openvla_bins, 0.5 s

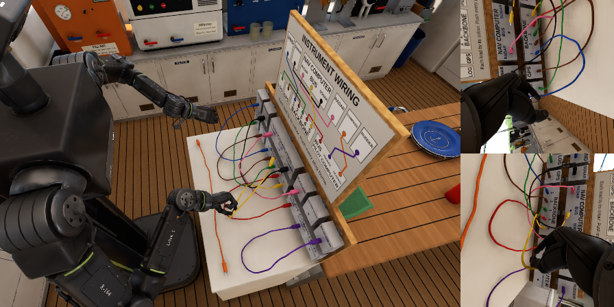R 5 204 778, 56 75 36, 59 -66 46, 0, tips 14 35 102, 12 57 105, 5 37 63, -8 34 56, -18 33 50. L -80 -150 987, 26 -9 96, -93 -31 22, 13, tips 13 -21 105, 13 -57 105, 5 -36 62, -8 -34 56, -17 -33 50. Base. Camera 1661, -1 -58 -82

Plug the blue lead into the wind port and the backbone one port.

115 193 105 128 168 183 82 125 129 128 128 128 128 128 128 128 128 128 128 128 128 128 96 161 150 129 93 77 42 128 128 128 128 128 128 128 128 128 128 128 128 128 128 128 128 128 128
